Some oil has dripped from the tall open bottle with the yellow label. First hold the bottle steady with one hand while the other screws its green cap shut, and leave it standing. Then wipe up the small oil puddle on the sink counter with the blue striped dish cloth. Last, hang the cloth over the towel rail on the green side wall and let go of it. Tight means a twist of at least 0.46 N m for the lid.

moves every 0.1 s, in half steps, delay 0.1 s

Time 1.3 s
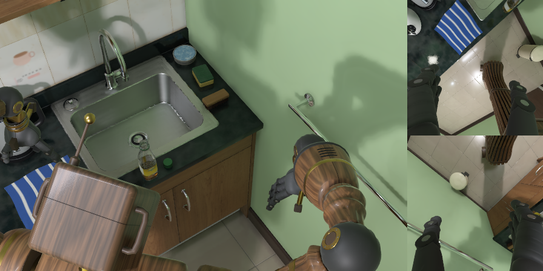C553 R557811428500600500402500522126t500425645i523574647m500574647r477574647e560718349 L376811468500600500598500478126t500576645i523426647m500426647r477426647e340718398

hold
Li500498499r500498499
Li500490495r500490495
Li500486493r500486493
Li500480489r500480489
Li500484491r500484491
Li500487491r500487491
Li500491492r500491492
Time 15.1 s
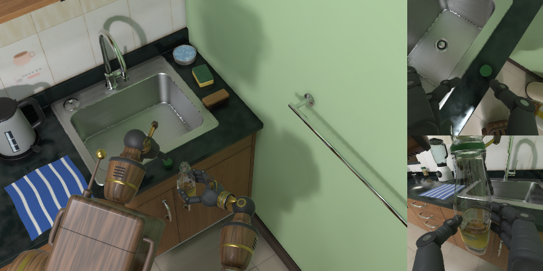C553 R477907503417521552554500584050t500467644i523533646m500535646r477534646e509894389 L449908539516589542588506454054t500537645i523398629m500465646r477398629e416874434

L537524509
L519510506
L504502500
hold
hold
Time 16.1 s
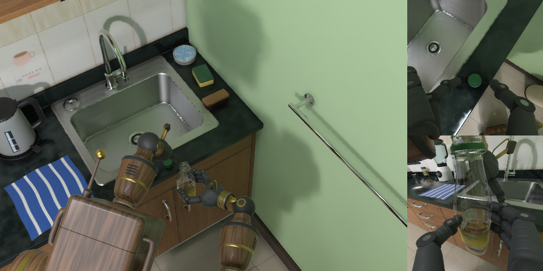C553 R477907503417521552554500584050t500467644i523533646m500535646r477534646e509894389 L457915541516589543589506454053t500537645i523398629m500466646r477398629e420871435

L499532502t500487498i500502502m500518496r500502502
L499528502t500502501i500498498m500494502r500498498
L500524500
L500520500t500505501i500497497r500497497
L499518497i500497497r500497497
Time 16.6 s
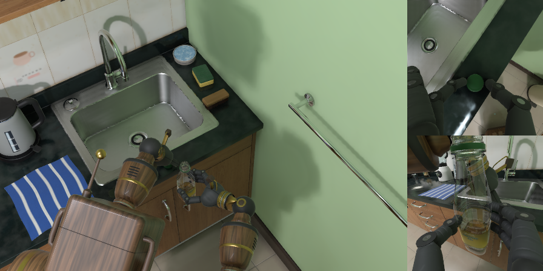C553 R477907503417521552554500584050t500467644i523533646m500535646r477534646e509894389 L457924542515589543588507454039t500530645i523400631m500474646r477400631e419870436

L499510497m500498500
hold
L500500500t500501500
hold
Lt500496500i500498498m500505500r500498498
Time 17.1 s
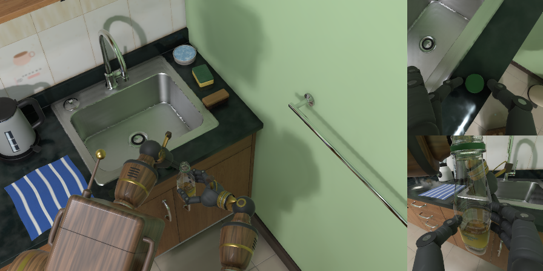C553 R477907503417521552554500584050t500467644i523533646m500535646r477534646e509894389 L457926541515589543589507454046t500532645i523400631m500469647r477400631e419870436

hold
Lt500495500m500506500
Lt500495500i500497497m500506500r500497497
Lt500495500m500506500
Lt500495500m500506500
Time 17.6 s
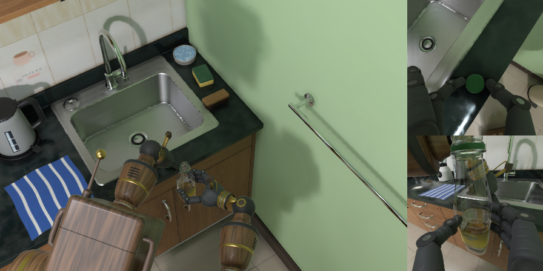C553 R477907503417521552554500584050t500467644i523533646m500535646r477534646e509894389 L457926542515589543588507454036t500529645i523401632m500475647r477401632e419870436

Lt500496499i500497497m500508498r500497497
Lt500485495i500499499m500524490r500499499
Lt500479492i500503502m500532485r500503502
Lt500485495i500506505m500522491r500506505
Lt500486496i500506505m500520493r500506505
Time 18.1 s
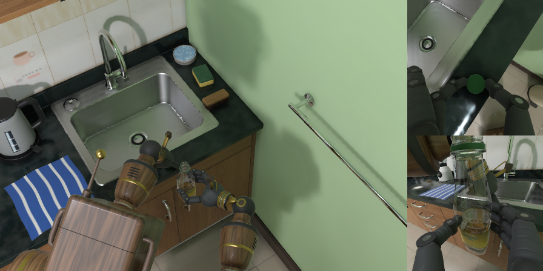C553 R477907503417521552554500584050t500467644i523533646m500535646r477534646e509894389 L457926542515589543588507454030t500526645i523403634m500479646r477403634e419870436

Li500504503r500504503
Li500503502r500503502
hold
hold
L500480500i500502501r500501501
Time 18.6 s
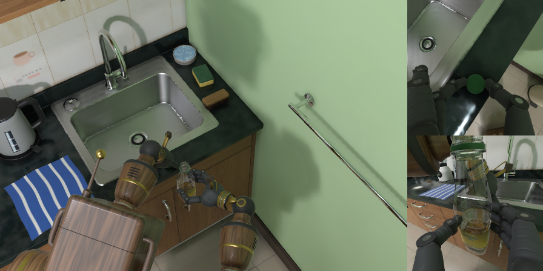C553 R477907503417521552554500584050t500467644i523533646m500535646r477534646e509894389 L457926542515589543588507454030t500526644i523410640m500478646r477410640e419870436

L500460500
L501448498500502500500i500502501
L501442498500506500500i500503502
L501428498500510500500
L500414500500512500500
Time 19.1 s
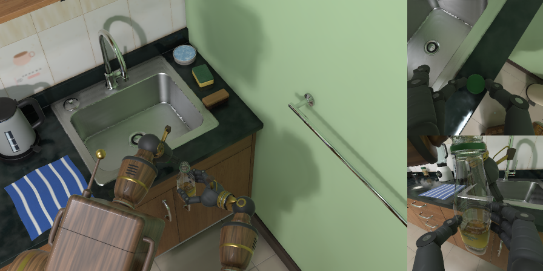C553 R477907503417521552554500584050t500467644i523533646m500535646r477534646e509894389 L458916541516589543588507452030t500526644i523413641m500478646r477412641e420870436

L501406498500514500500t500485495m500523491
L501402498500514500500t500486496m500521492
L501400498500514500500t500483495i500499499m500525490
R497500501 L501402498498516499500t500484495m500523491
R486500514 L501402498498516499500t500486496i500500499m500520493
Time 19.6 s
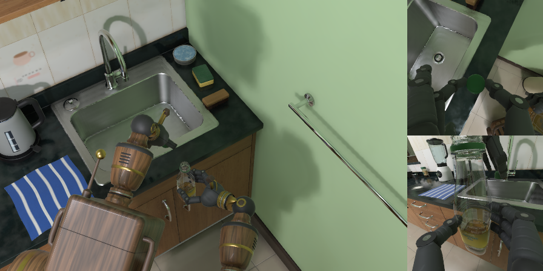C553 R477907503417521552554500584050t500467644i523533646m500535646r477534646e509894389 L458890541522589541581507441030t500526644i523415642m500479646r477412641e420865440

R471500529 L503406499500518500500i500502501
R461500538 L506430496500524500500i500504502
R457502543 L510456491500528500500i500505503
R456502545 L511476489499528502500i500504502
R457500543 L510486491500524500500
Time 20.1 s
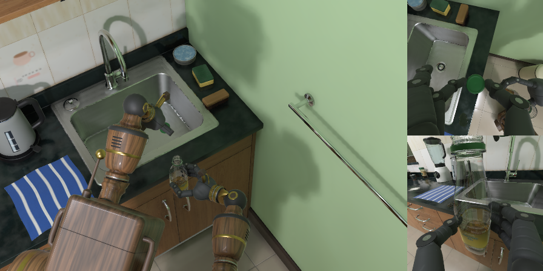C553 R469907511417520552553500585050t500467644i523533646m500535646r477534646e504890396 L460869540530589535567507426030t500526644i523418643m500478646r477412641e419855446

R458500541t500526493r500482496 L509492493498520499500
R455500542 L507494494498514499500
R455500542 L501496496500508500500
R458500541
R464502535
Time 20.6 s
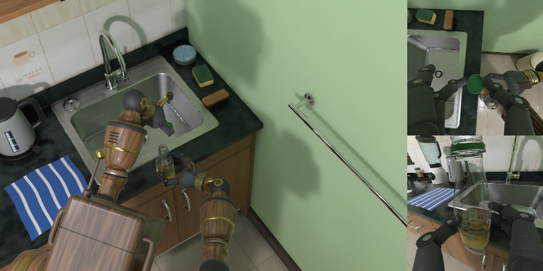C553 R457908524417520552553500585051t500466644i523533646m500535646r477534646e500879409 L462867538535589529554507416030t500526644i523420645m500478646r477412641e419853447

R474500528
R485500516501500498500
hold
hold
hold
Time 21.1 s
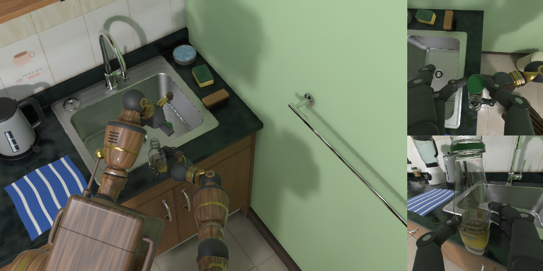C553 R451909530417521552553500585051t500466644i523533646m500534646r477534646e500868419 L462867538535589529554507416030t500526644i523420645m500478646r477412641e418853447

hold
hold
L488502491495500507500
L478506485492500514500
L473506481491500518500
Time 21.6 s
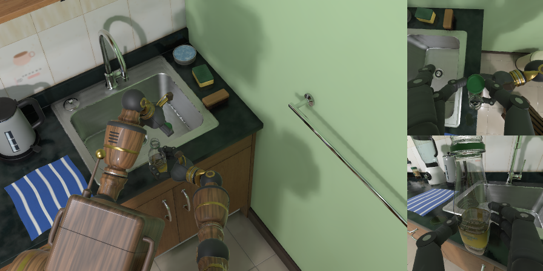C553 R451909530417521552553500585051t500466644i523533646m500534646r477534646e500868419 L461867537533590528553507416030t500526644i523420645m500478646r477412641e418853448

L472508478489500517500
L475510481490500515500
L480510485490500513500
L485512490494500510500
L490514492494500509500
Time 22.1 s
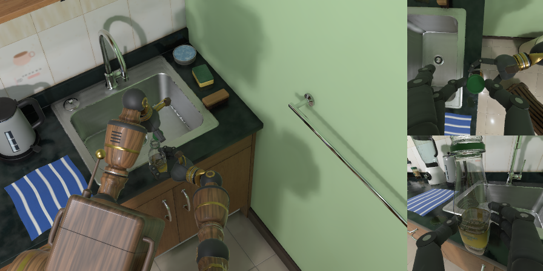C553 R451909530417521552553500585051t500466644i523533646m500534646r477534646e500868419 L453870532519596519552507415030t500526644i523420645m500478646r477412641e419852448

L496508494
hold
hold
hold
hold
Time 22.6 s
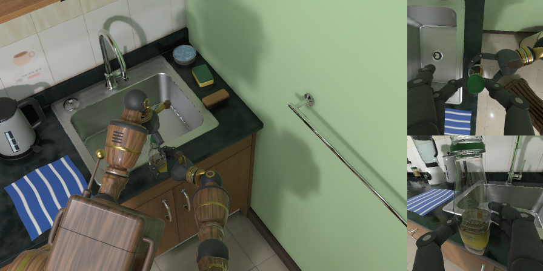C553 R451909530417521552553500585051t500466644i523533646m500534646r477534646e500868419 L452872531516597517552506415030t500526644i523420645m500478646r477412641e419852448

L498504499
L498508499502500501500
L498508499
L498506499
L495504496502500494500
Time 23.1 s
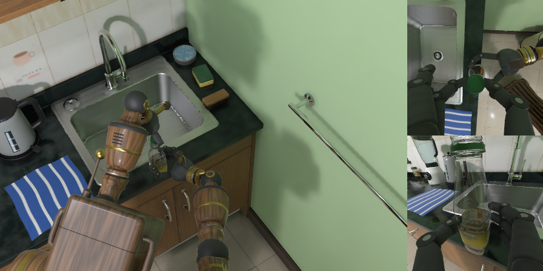C553 R451909530417521552553500585051t500466644i523533646m500534646r477534646e500868419 L452874531515597518552507415030t500526644i523420645m500478646r477412641e419853447

L492504493506500490500
L491504494510500485500t500485495i500501500m500523491
L493504495513500479500t500486496m500520493
L495504496513500477500i500501500
L497504497512500481500i500501500
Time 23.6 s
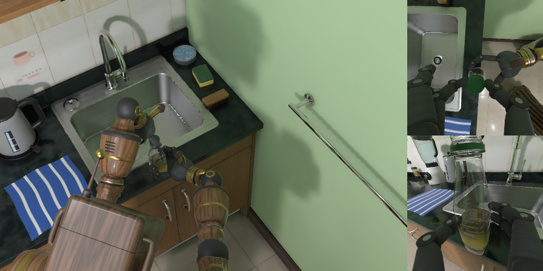C553 R451908530417521552553500585051t500466644i523533646m500534646r477534646e500868419 L450875531526593524553507416030t500526644i523421645m500478646r477412641e415862444

L499502497506500490500
hold
hold
hold
L498502499
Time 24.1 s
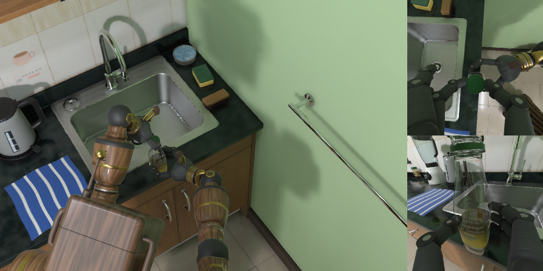C553 R451908530417521552553500585051t500466644i523533646m500534646r477534646e500868419 L450876530534589529554507416030t500526644i523422645m500478646r477412641e412867441

Ri500485497m500483496r500482495 L498504499
L500506500
L500506500
L501506498
L500506500t500485495m500523491
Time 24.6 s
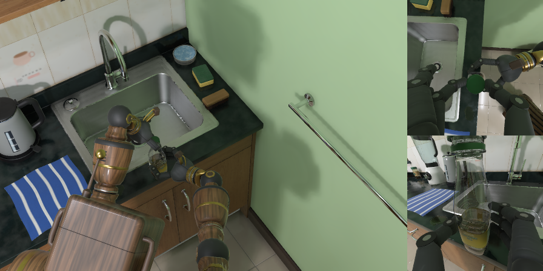C553 R451909530417521552553500585051t500466644i523533646m500534646r477533646e500868419 L450877530534589529554507416030t500526644i523422645m500478647r477412641e412867441

Lt500482494m500527489
R500498500500500500500 L499498497t500479492m500531486
Lt500478492m500533485
L500500500
hold
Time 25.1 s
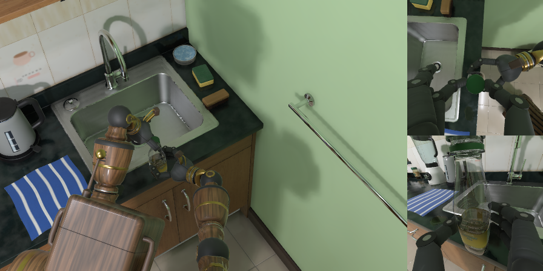C553 R451909530417521552553500585051t500466644i523532646m500534646r477533646e500867419 L450877530534589529554507416029t500525644i523422645m500478646r477412641e412867441

hold
hold
Lt500482493m500526489
Lt500488498i500501500m500521494r500501500
Lt500509506i500502501m500500502r500505502
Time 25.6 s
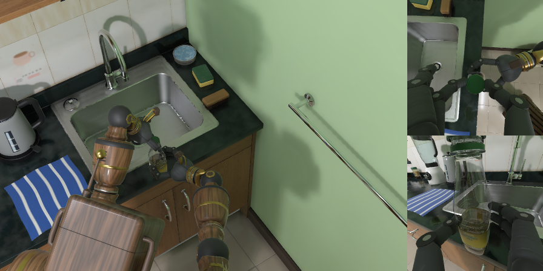C553 R451909530417521552553500585051t500466644i523532646m500534646r477533646e500867419 L450877530534589529554507416029t500525644i523422645m500478646r477412641e412867441

Lt500536505i500503501m500466504r500509504
Lt500547500m500459502r500505502
Lt500542496i500502501m500454498
Lt500524496r500499499
Lt500511497m500484496r500499499
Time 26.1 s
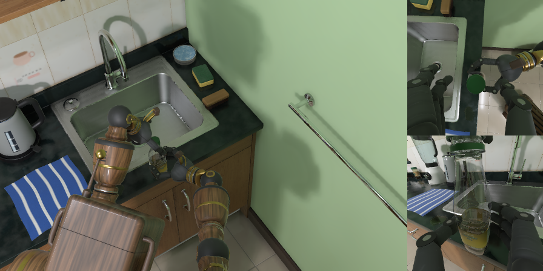C553 R451909530417521552553500585051t500466644i523532646m500534646r477533646e500867419 L450877530534589529554507416104t500563649i523425646m500442651r477426648e412867441

Lt500505498r500497498
L501498498500498500500t500499498i500505500m500501498r500502497
L501498498493484497500t500491498i500513500m500511499r500509497
L501498498484468496500t500490499
L500498500476452495500t500490500i500511500m500512500
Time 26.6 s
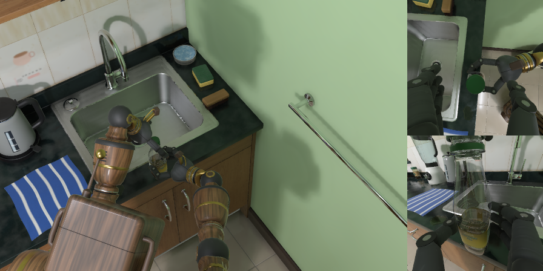C553 R451909530417521552553500585051t500466644i523532646m500534646r477533646e500867419 L450877530534590529558505419121t500570646i523431647m500432647r477433649e412867441

L500498500470440494500t500492500i500512500m500512500r500508499
L501498498469434496500t500493500i500512500m500512500r500511500
L500498500471432497500t500494500i500512500m500512500r500511500
L501498498473430498500t500494500i500512500m500512500r500511500
L501498498474430500500t500493500i500512500m500512500r500511500
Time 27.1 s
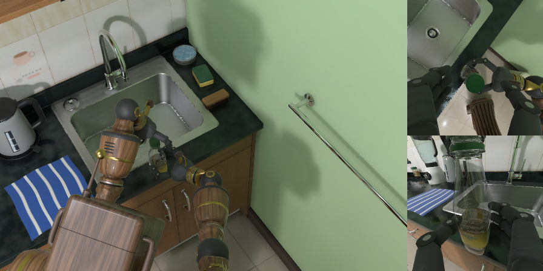C553 R451909530417521552553500585051t500466644i523532646m500534646r477533646e500868419 L450877530523595520592485464091t500558645i523450647m500450646r477447647e415860445

L503498499476430501500t500492499i500512500m500512500r500511500
L503498499478428502500t500491499i500512500m500512500r500512500
L503498499479428504500t500490500i500505500m500505500r500512500
L503498499482428508500t500490500i500505500m500505500r500505500
L503498499484428509500t500489500i500503500m500503500r500505500
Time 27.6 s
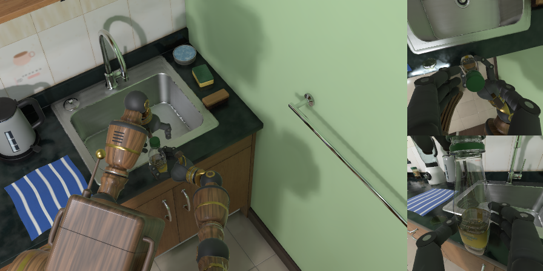C553 R451909530417521552553500585051t500466644i523532646m500534646r477533646e500868419 L450877530511599510593486534065t500548645i523466647m500466647r477463647e419851448

L504496500486430507500t500489500r500504500
L504496500490440509500t500498500r500503500
L502498501493456508500t500489499i500508499m500507499r500508499
L500500500497478503500t500495500i500501500m500501500r500501500
hold
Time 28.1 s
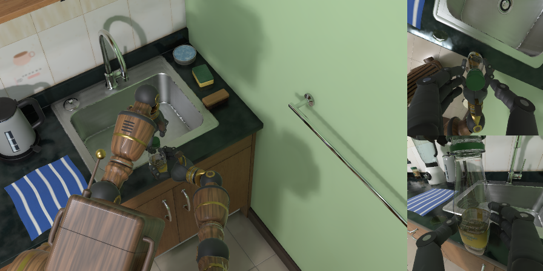C553 R451909530417521552553500585051t500466644i523532646m500534646r477533646e500868419 L451877530500600501558499581051t500538645i523469647m500469647r477469647e422840451

hold
L501498498500500500500
L501498498
Lt500496500i500504500m500504500r500505500
Lt500495500i500505500m500505500r500506500
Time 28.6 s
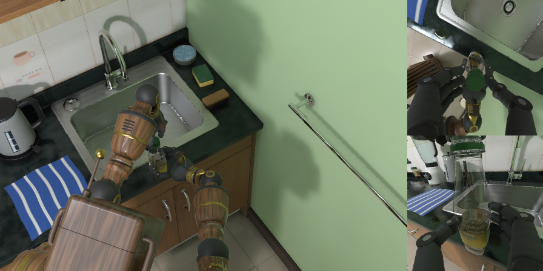C553 R451909530417521552553500585051t500466644i523532646m500534646r477533646e500867419 L451877530500600501556500583046t500533645i523470647m500470647r477469647e422839451

Lt500495500i500505500m500505500
Lt500495500i500505500m500505500r500506500
Lt500495500i500505500m500505500r500506500
Lt500495500i500505500m500505500r500506500
Lt500499500i500505500m500500499r500506500
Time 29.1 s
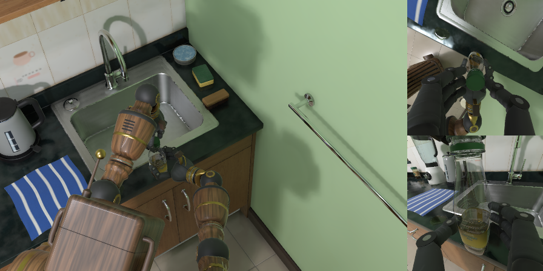C553 R451909530417521552553500585051t500466644i523532646m500534646r477533646e500867419 L451877530500600501556499583034t500527645i523476647m500476647r477477647e422839452

Li500505500r500506500
Li500505500r500506500
Li500505500r500506500
Li500505500m500499501r500506500
Li500505500r500506500
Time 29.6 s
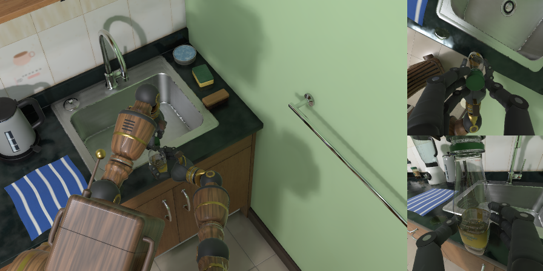C553 R451909530417521552553500585051t500466644i523532646m500534646r477533646e500867419 L451877530500600501556499583034t500527645i523483647m500475646r477486647e422839452

Li500505500r500506500
Li500501500r500506500
Lt500495499i500503499m500503499r500503499
Lt500487496i500506497m500507498r500505497
Lt500485495i500508497m500508498r500505497
